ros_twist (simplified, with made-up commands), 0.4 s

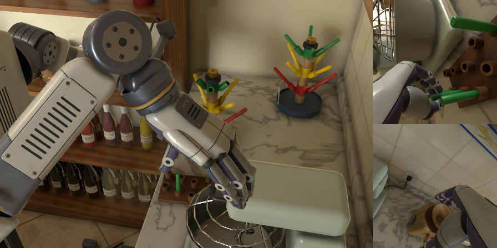R 619 -87 555, 0 0 -100, 100 0 0, 96, tips 15 -12 123, 21 106 124, 4 106 125, -13 107 122, -28 104 102. L 521 386 93, 57 29 -77, -46 89 0, 9, tips 15 -34 124, 24 -59 125, 6 -58 125, -10 -40 66, -22 -39 60. Base. Camera 740 -461 969, -28 72 -63, 93 36 -1

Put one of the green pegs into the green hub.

right_twist: {linear: {x: 0.000, y: 0.000, z: 0.000}, angular: {x: 0.00, y: 0.00, z: 0.00}}
right_gripper: {position: 0.096}
right_thumb: {thumb_x: 0.000, thumb_y: 0.000, thumb_z: 0.000}
right_index: {index_x: 0.000, index_y: 0.000, index_z: 0.000}
right_middle: {middle_x: 0.000, middle_y: 0.000, middle_z: 0.000}
right_ring: {ring_x: 0.000, ring_y: 0.000, ring_z: 0.000}
right_little: {little_x: 0.000, little_y: 0.000, little_z: 0.000}
left_twist: {linear: {x: 0.000, y: 0.000, z: 0.000}, angular: {x: 0.00, y: 0.00, z: 0.00}}
left_gripper: {position: 0.000}
left_thumb: {thumb_x: 0.001, thumb_y: -0.019, thumb_z: -0.007}
left_index: {index_x: -0.002, index_y: 0.002, index_z: -0.001}
left_middle: {middle_x: 0.000, middle_y: 0.005, middle_z: -0.004}
left_ring: {ring_x: 0.000, ring_y: 0.000, ring_z: -0.008}
left_little: {little_x: 0.002, little_y: 0.000, little_z: -0.008}
cmd_vel: {linear: {x: 0.000, y: 0.000}, angular: {z: 0.000}}
